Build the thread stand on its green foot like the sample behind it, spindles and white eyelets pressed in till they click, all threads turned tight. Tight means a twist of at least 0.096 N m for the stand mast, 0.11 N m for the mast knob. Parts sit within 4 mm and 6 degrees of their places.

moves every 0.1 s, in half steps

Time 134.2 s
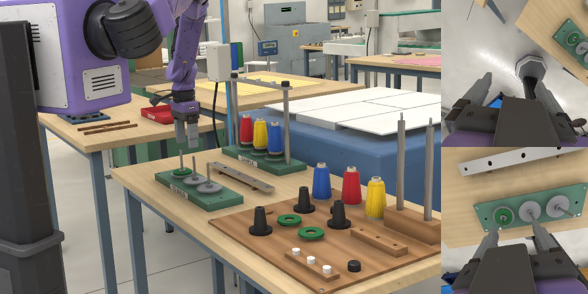C515 R469603663500600500548500412074e484487607 L380546690500600500581500441094e301507667

R590494370e563442431
R592500369e561452430
R590506370e561462430
R590510370e557468430
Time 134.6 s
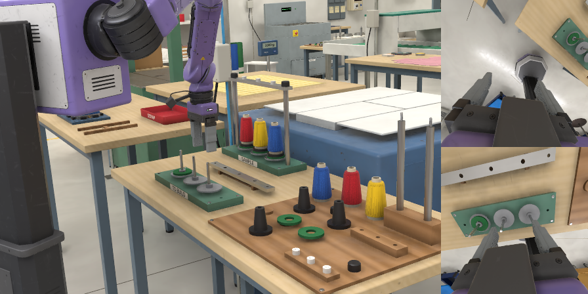C515 R483603644500600500548500412074e493479597 L380546689500600500581500441094e301507667

R590514370e554474430
R590518370e551480430
R590520370e551488430
R590522370
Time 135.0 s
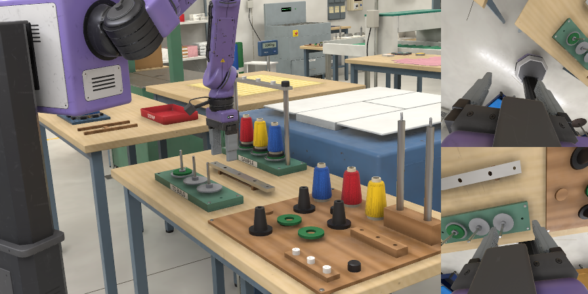C515 R497605625500600500548500412074e502476587 L380546689500600500581500441094e301507667

R589524371
R589528371
R590530373e551512420
R590534373e553520413
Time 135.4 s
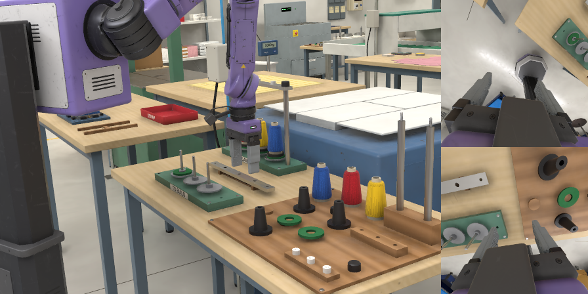C515 R510609607500600500548500412074e509476576 L380546689500600500581500441094e300507667

R588538374
R588542374
R586550378500500500500
R581556385
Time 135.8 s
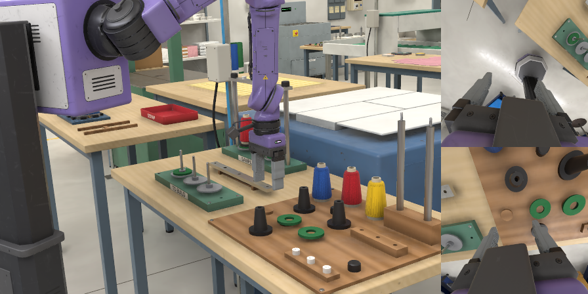C515 R524615588500600500548500413074e517480562 L380546689500600500581500441094e301507667

R567560404
R548558430e529554450
R529544456
hold
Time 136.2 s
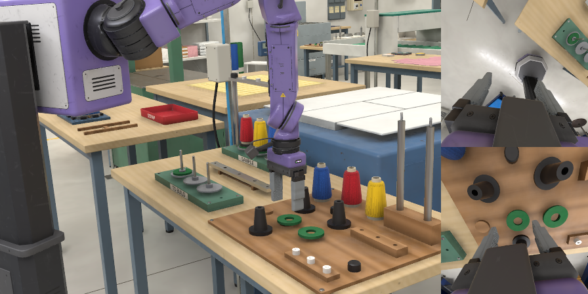C515 R532623576499600500549500413074e522488552 L380546689500600500581500441094e301507667

hold
hold
hold
hold
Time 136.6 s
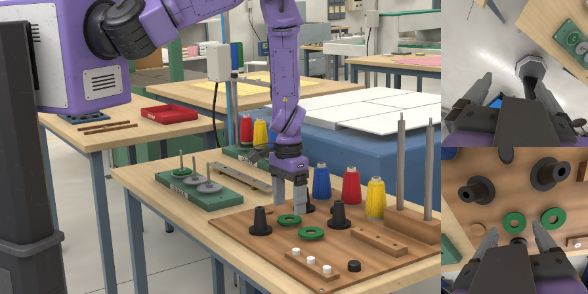C515 R533625575500600500548500413074e523490552 L380546689500600500581500441094e301507667

hold
R500518500
R498534501
R498544501
R497542500
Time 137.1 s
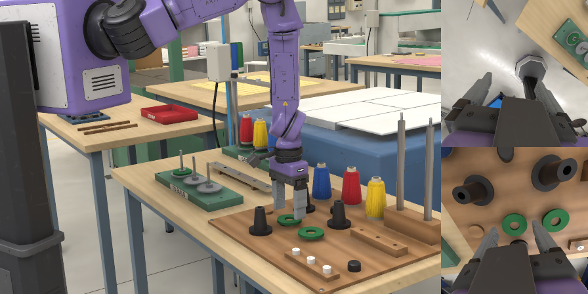C515 R533628575500600500549500413074e523493554 L380546689500600500581500441094e301507667

R500530500
hold
hold
R499502498500500500481
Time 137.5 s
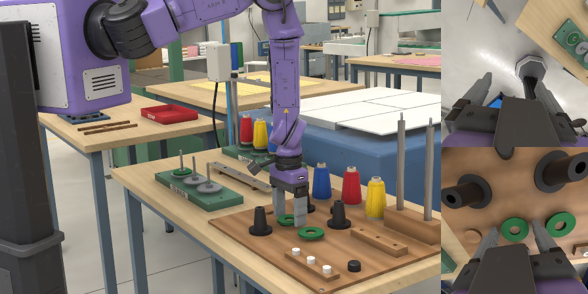C515 R533632575500600500548500412074e524496556 L380546689500600500581500441094e301507667

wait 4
R500500500500500500495
hold
hold
R494476508
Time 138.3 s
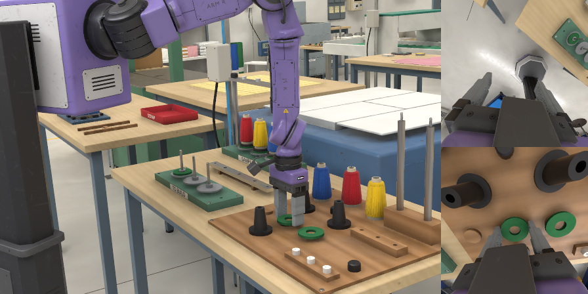C515 R533632575500600500548500412058e524496557 L380546689500600500581500441094e301507667

R484452521
R464430550e474434529
R444420577e462426554
R425424597e453428575
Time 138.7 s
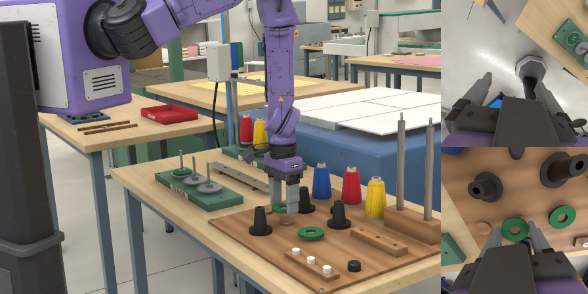C515 R529624580500600500548500412058e521488560 L380546689500600500581500441094e301507667

R415430611e446434585
R408438619e443446585
R407444620e444456580
R405450621e443464572
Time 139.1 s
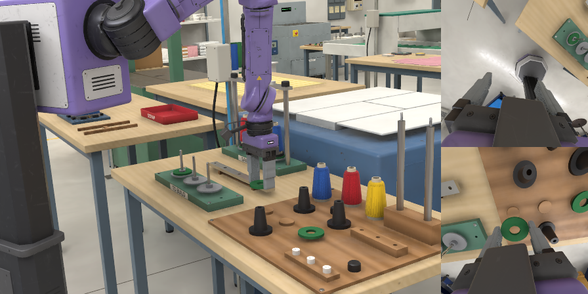C515 R516614597500600500548500412058e512479573 L380546690500600500581500441094e301507667

R404454622e445474568
R403458625e447482564
R402462626e448488563
R403466628e448496563
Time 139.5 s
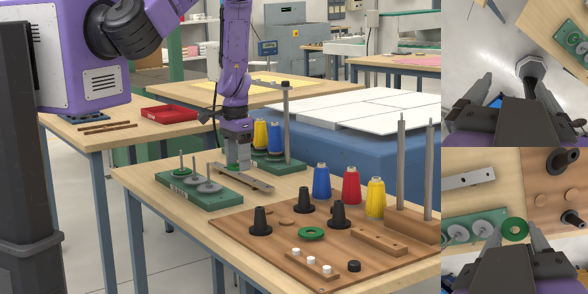C515 R502607615500600500548500412058e504475583 L380546689500600500581500441094e301507667

R402470626e448504563
R400476628e448512566
R401482629e448522566
R401492629e446532570
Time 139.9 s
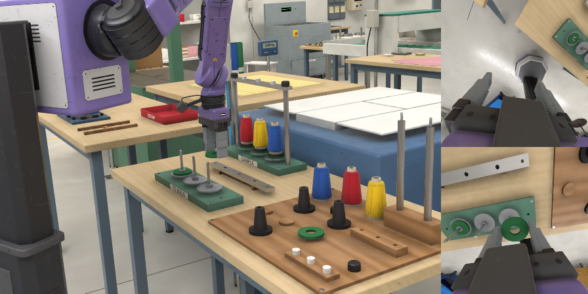C515 R488603634500600500548500412058e496476593 L380546689500600500581500441094e301507667

R405502624e446542570
R421518603e454548563
R440530575e463550553
R464530545e477538535
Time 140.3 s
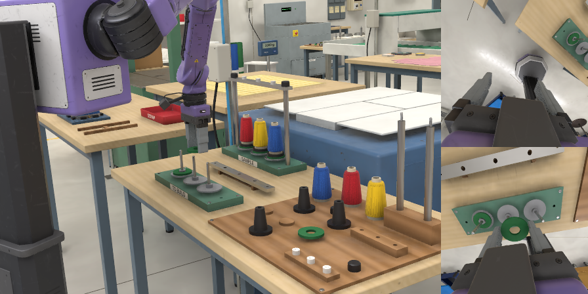C515 R475605650500600499548499412058e489483602 L380546690500600500581500441094e301507667

Re487522519
hold
hold
hold
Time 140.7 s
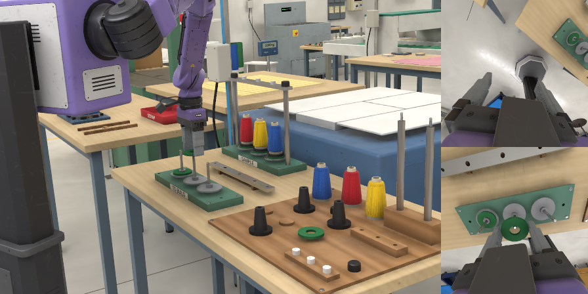C515 R473607653499600500548500412058e487485605 L380546689500600500581500441094e301507667

hold
hold
R500520500
R500540500
R500568500
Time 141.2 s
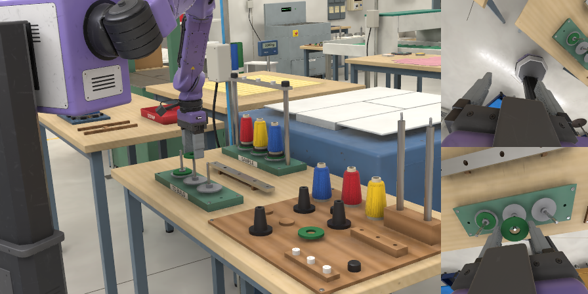C515 R473610653499600500548500412058e487487606 L380546689500600500581500441094e301507667

R500584500e493562526
R500584500e491568528
R500576500e494560521
R499560498e494548515
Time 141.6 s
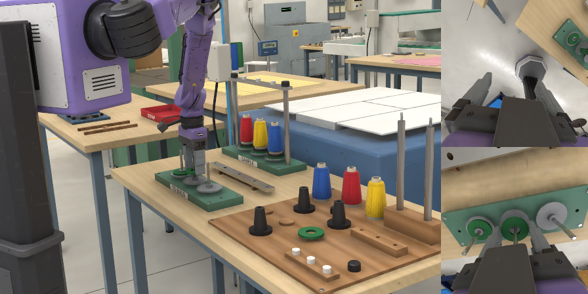C515 R473622653499600500548500412058e486496609 L380546690500600500581500441094e301507667

R499546498e496538511
Re496526508
R500516500
hold
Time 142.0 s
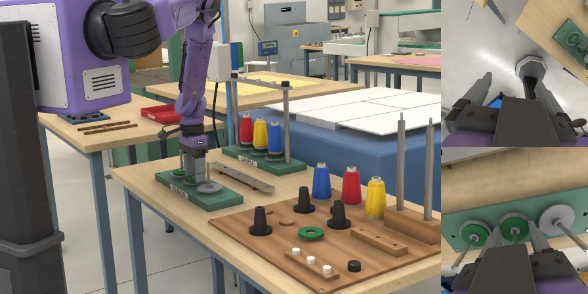C515 R473627653500600500548500412058e485501611 L380546689500600500581500441094e301507667

hold
hold
hold
R499500498499500498513
hold
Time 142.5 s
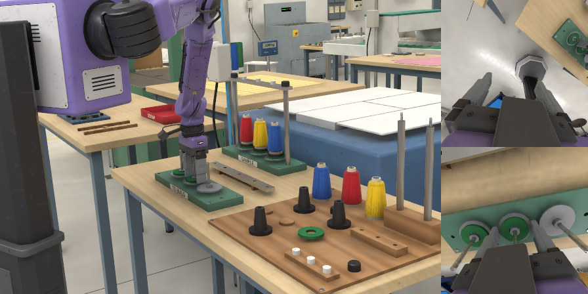C515 R473627653500600500548500412071e485501611 L380546689500600500581500441094e301507667

hold
hold
R502482499
R503456500
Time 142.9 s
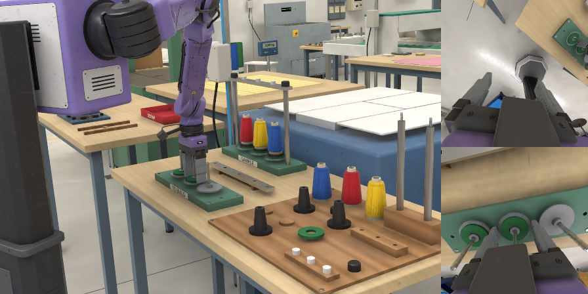C515 R473627653500600499548499412071e485501611 L380546690500600500581500441094e301507667

R503422500e512436477
R501392502e515416467
R503386495e517412461
R510396484e519416456
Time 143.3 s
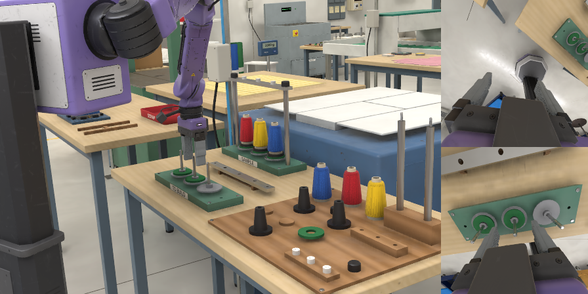C515 R473612653500600500548500412071e486490607 L380546690500600500581500441094e301507667

R526420459e525426451
R547442428e534432441
R569464400500500500503e544438431
R582478382
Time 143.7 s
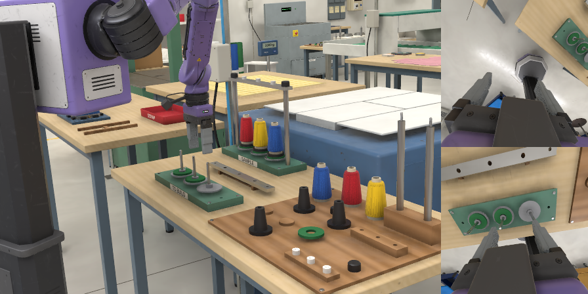C515 R480603643501600500548500412074e491480599 L380546690500600500581500441094e301507667

R589490371
R589498368
R588504367e551472423
R588508367
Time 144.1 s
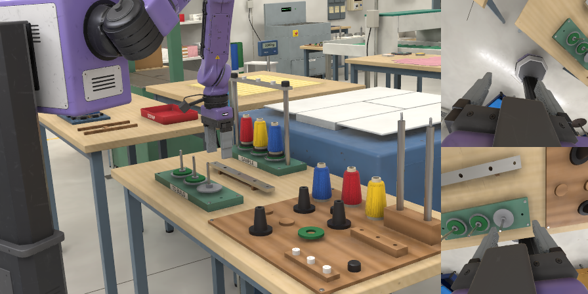C515 R494603624500600500548500412074e498473588 L380546689500600500581500441094e301507667

R588512367
R589516368
R589520368
R589522368e552506411
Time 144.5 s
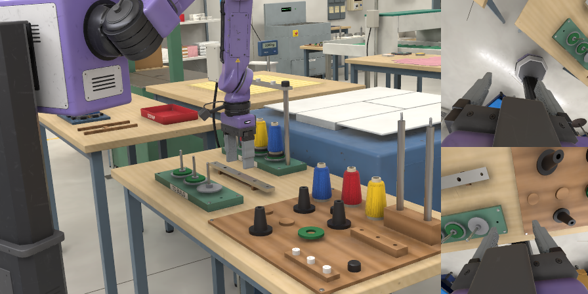C515 R507605605500600500548500412074e505471577 L380546689500600500581500441094e301507667

R589524368e553512403
R589526368e553520395
R589528368e548524391
R587532370
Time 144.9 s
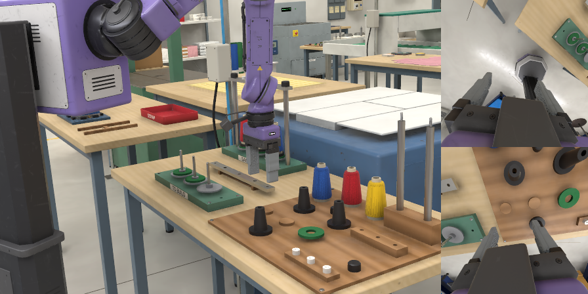C515 R520609586500600500548500412074e513474562 L380546689500600500581500441094e300507667

R589536371
R589540371
R587546372
R584554375500500500500e520566376
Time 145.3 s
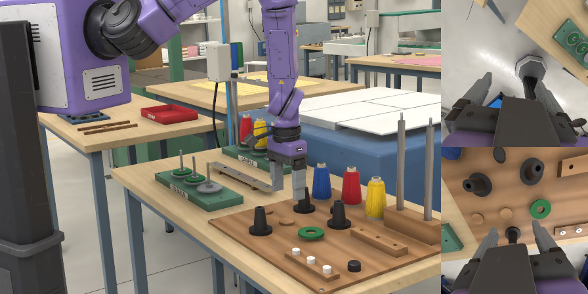C515 R533615567500600500548500413074e519480544 L380546689500600500581500441094e300507667

R572560389e515572392
R556562413e513572417
R536552443
R522534470
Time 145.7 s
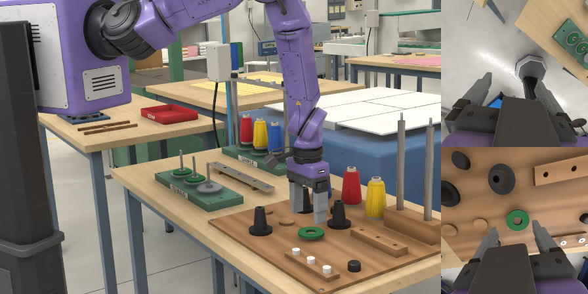C515 R542623554500600500548501413074e521490529 L380546689500600500581500441094e301507667

hold
hold
hold
hold
hold
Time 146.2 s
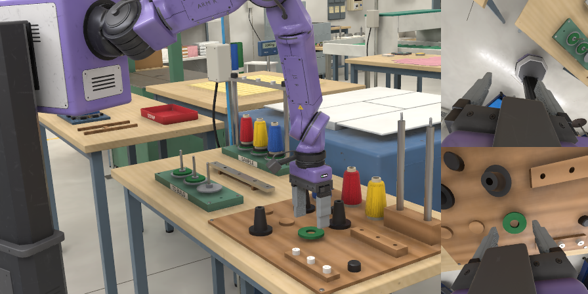C515 R543625553500600500548500413074e522492528 L380546689500600500581500441094e301507667

hold
hold
R499518498
R499534498
R499544498
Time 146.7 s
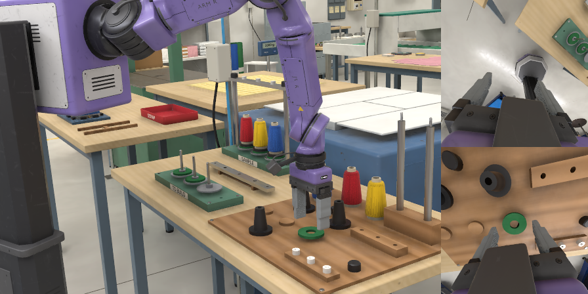C515 R543626553500600500548500413074e522494529 L380546689500600500581500441094e301507667

R500542500
R500530500500500500500
hold
hold
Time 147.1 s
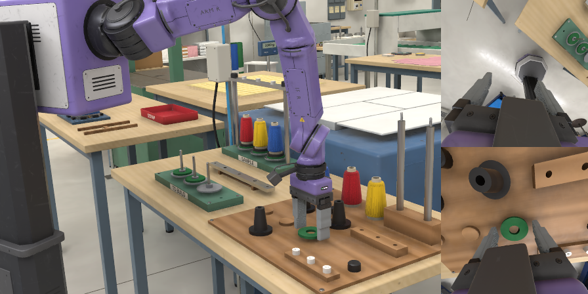C515 R543632553500600500548500413074e523498530 L380546689500600500581500441094e301507667

R499502498500500500481
R500500500
hold
hold
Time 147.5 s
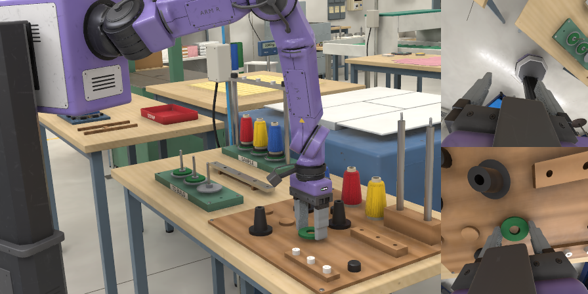C515 R543632553500600500548500413058e523499530 L380546689500600500581500441094e301507667

hold
R500500500500500500495
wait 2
R494478508e496480501
R484454521e492454512
R464432550e490430544
R445424578e488418577
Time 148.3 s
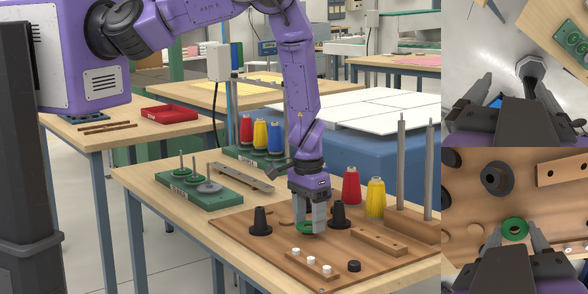C515 R541627556500600500548500413058e523494531 L380546689500600500581500441094e301507667

R426428602e485418605
R416436615e479426617
R409444620e471436626
R406450623e464444627
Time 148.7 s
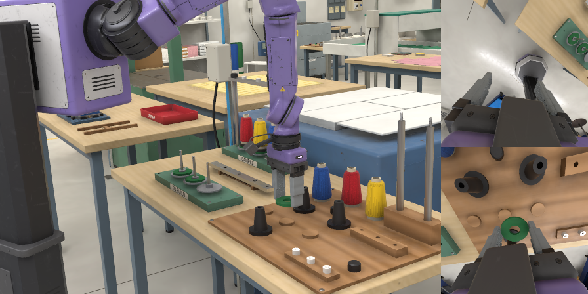C515 R530617571501600500548500412058e520482548 L380546690500600500581500441094e301507667

R405456624e458452622
R403460625e453460613
R403464628e451470604
R403468628e449478596
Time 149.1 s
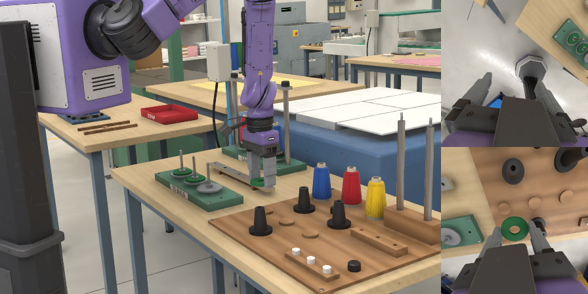C515 R516611590501600500548500412058e513475566 L380546689500600500581500441094e301507667

R403472628e450484587
R403474628e450492582
R404476629e452498578
R403480631e454506576
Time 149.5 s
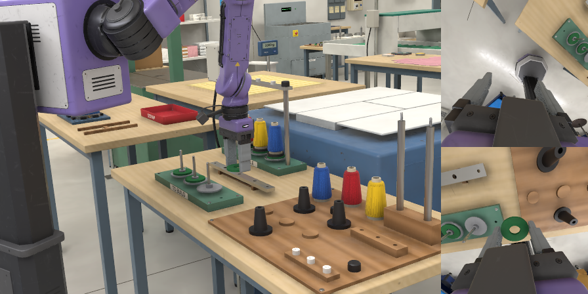C515 R502606609501600500548499412058e505473579 L380546689500600500581500441094e301507667

R403486631e454514576
R406494625e455524575
R419508607e460530568
R438518582
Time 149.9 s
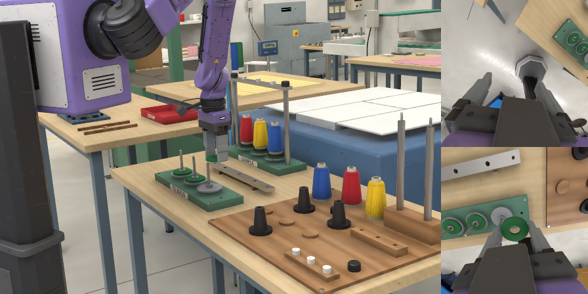C515 R489605627500600500548499412058e498476590 L380546690500600500581500441094e301507667

R460518553
hold
hold
hold
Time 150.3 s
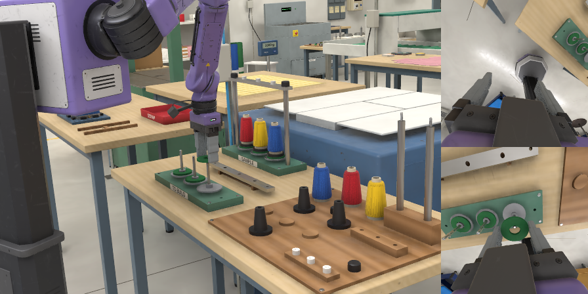C515 R484607634500600500548500412058e496479595 L380546690500600500581500441094e301507667

hold
hold
hold
R502520499
R502540499
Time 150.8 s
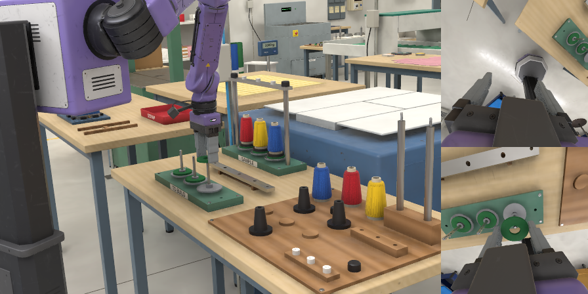C515 R484608634500600500548500412058e496479595 L380546689500600500581500441094e301507667

R502568499
R500584500
R500586500
R497578500e491560533
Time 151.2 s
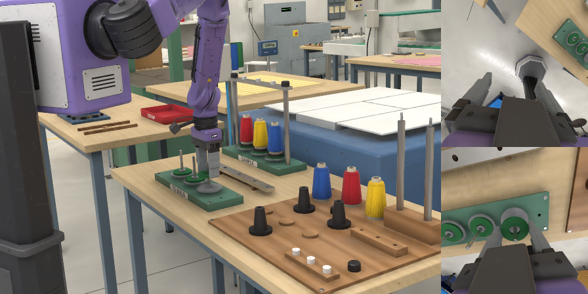C515 R484620634500600500548500412058e494487601 L380546690500600500581500441094e300507667

R500560500
R499546498
hold
hold
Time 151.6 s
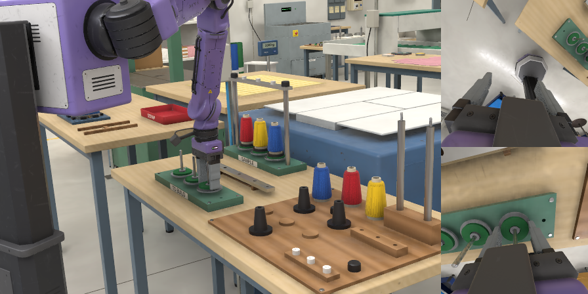C515 R484627634500600500548500413058e493494604 L380546689500600500581500441094e301507667

R500506500
hold
hold
hold
R500500500500500500513
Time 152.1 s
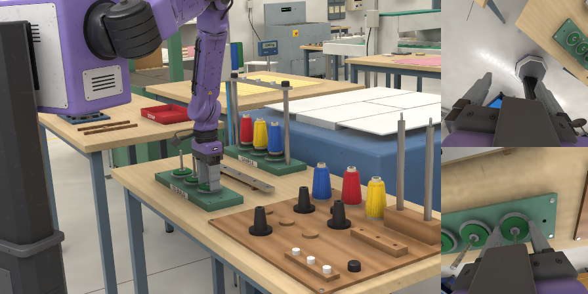C515 R484627634500600500548500413058e493494605 L380546689500600500581500441094e301507667

hold
hold
hold
R500494500
R500472500
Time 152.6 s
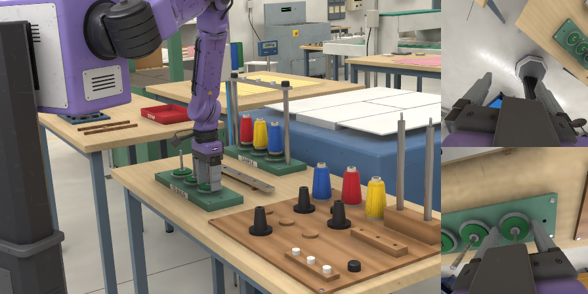C515 R483627634500600500548500413071e493494605 L380546689500600500581500441094e301507667

R502442499
R502410499
R502390499
R506394495e522424441
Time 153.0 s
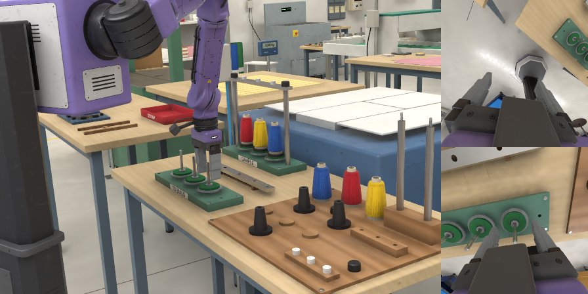C515 R484617634500600500548500412071e494486601 L380546690500600500581500441094e301507667

R517412489
R546436471
R577456452
R605474435e566484413
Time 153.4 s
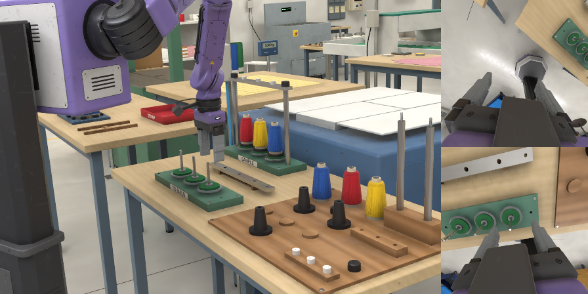C515 R489605631500600500548500412071e499477591 L380546690500600500581500441094e300507667

R620486426e571498406
R628498419e573508399
R631506420499500498473e569516400
R631512420
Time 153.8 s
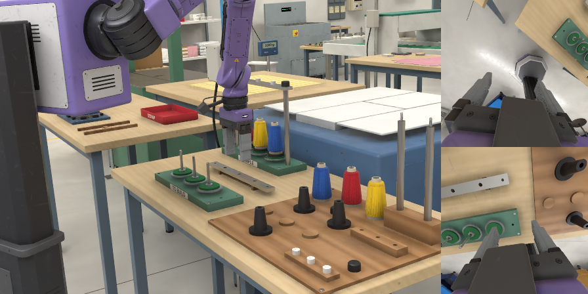C515 R507604620500600500548500413063e509477577 L380546689500600500581500441094e300507667

R631516420
R629522418
R629528418500500500500e548548407
R628536419e543554411
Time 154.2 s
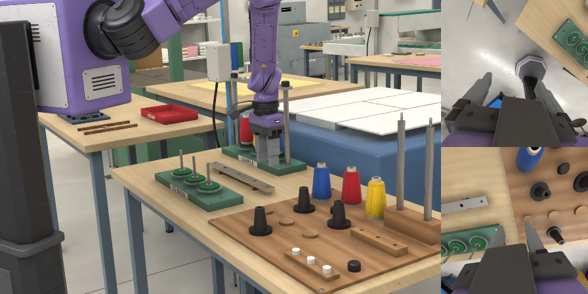C515 R526606609500600500549500413044e518482563 L380546689500600500581500441094e300507667

R620542423e538562420
R599548435e530560445
R575548452e522552467
R544536472
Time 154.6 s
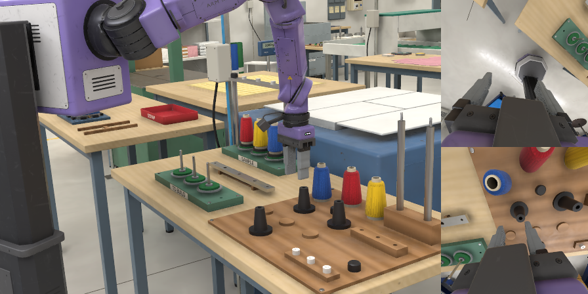C515 R542613598499600500549500413044e523491552 L380546689500600500581500441094e300507667

hold
R509508495
hold
hold
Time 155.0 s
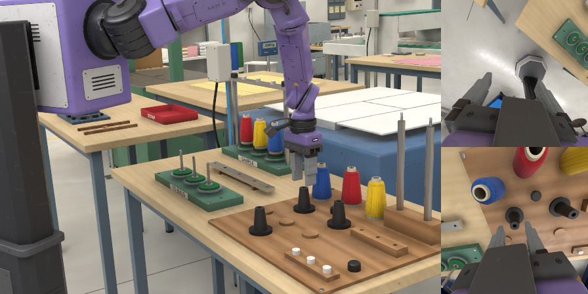C515 R545616597500600500549500413044e524493552 L380546689500600500581500441094e300507667

hold
hold
R500528500
R500552500
R500570500
